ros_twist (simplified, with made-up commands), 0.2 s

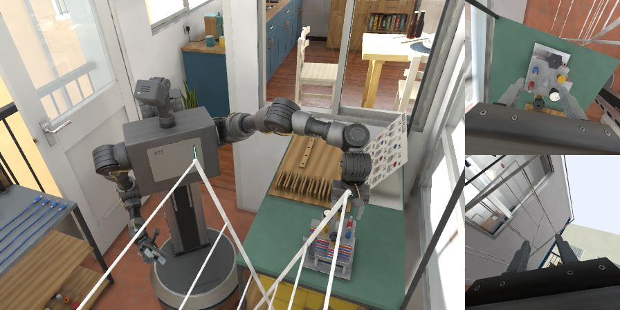R 344 -174 785, 81 19 56, -31 -67 68, 50. L 611 469 1037, 0 0 -100, -60 -80 0, 70. Base. Camera 1220 -90 1862, -77 23 -59, 33 94 -6

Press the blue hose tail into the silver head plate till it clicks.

right_twist: {linear: {x: 0.000, y: 0.000, z: 0.000}, angular: {x: 0.00, y: 0.00, z: 0.00}}
right_gripper: {position: 0.050}
left_twist: {linear: {x: -0.041, y: -0.046, z: 0.114}, angular: {x: 0.00, y: 0.00, z: 0.00}}
left_gripper: {position: 0.070}
cmd_vel: {linear: {x: 0.000, y: 0.000}, angular: {z: 0.00}}
